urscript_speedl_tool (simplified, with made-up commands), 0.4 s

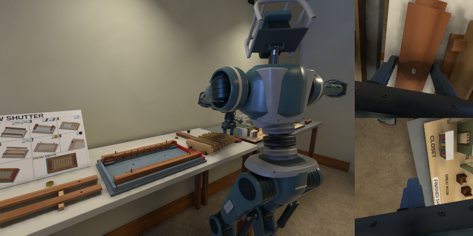R 664 230 1134, 0 100 0, -60 0 80, 0. L 378 374 1179, 0 100 0, -81 0 -59, 67. Base. Camera 388, 0 19 98, 100 0 0

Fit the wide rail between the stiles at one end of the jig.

right: speedl(in_tool([0.000, 0.000, 0.000, 0.00, 0.00, 0.00]), a=5)
right: rq_move(254)
left: speedl(in_tool([0.000, 0.000, -0.003, 0.00, 0.00, 0.00]), a=5)
left: rq_move(151)
set_base([0.000, 0.000, 0.000])
